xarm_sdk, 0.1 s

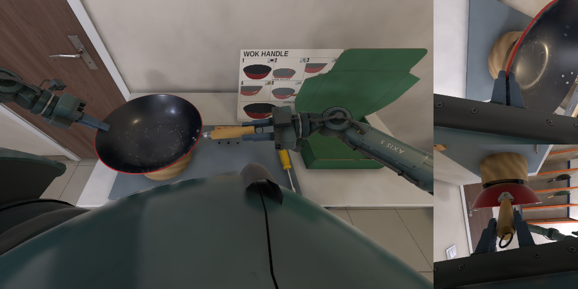R 398 -9 1018, -7 95 -32, -98 -12 -13, 30. L 349 437 986, 26 -49 -83, 12 -84 53, 3. Base. Head 12 55. Camera 99 15 1365, 56 12 -82, 21 -98 0
right.set_servo_cartesian([397.9, -8.6, 1018.3, -157.4, 69.9, -61.8])
right.set_gripper_position(229)
left.set_servo_cartesian([348.9, 436.7, 985.9, 147.5, -9.0, 13.9])
left.set_gripper_position(25)
base.move(0.0, 0.0, 0.0)
head.move(12.0, 55.1)

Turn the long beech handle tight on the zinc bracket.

right.set_servo_cartesian([397.7, -7.6, 1019.3, -228.9, 61.4, -138.1])
right.set_gripper_position(0)
left.set_servo_cartesian([349.3, 436.6, 985.5, 147.3, -8.6, 14.3])
left.set_gripper_position(4)
base.move(-0.1, 0.0, 0.0)
